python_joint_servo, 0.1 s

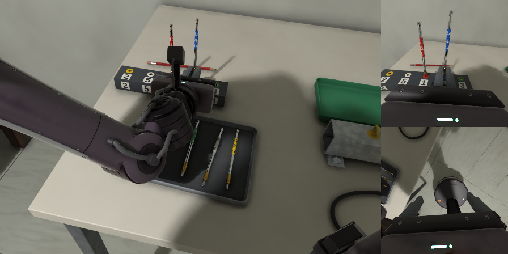R joints 7 -6 -44 98 0 -107 45, 369 71 185, 0 0 -100, 0 -100 0, 110. L joints 5 33 -43 51 57 -28 -114, 475 559 64, 58 77 -25, 80 -60 0, 5. Torso joints 902. Camera 248 114 441, 30 60 -74, 91 -42 3
right.servo_j([0.113, -0.112, -0.776, 1.707, -0.001, -1.866, 0.783])
right.gripper.move(0.110)
left.servo_j([0.095, 0.573, -0.747, 0.891, 0.990, -0.493, -1.988])
left.gripper.move(0.005)
torso.move(0.902)

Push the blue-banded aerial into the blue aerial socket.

left.servo_j([0.096, 0.568, -0.749, 0.883, 0.992, -0.489, -1.985])
left.gripper.move(0.000)
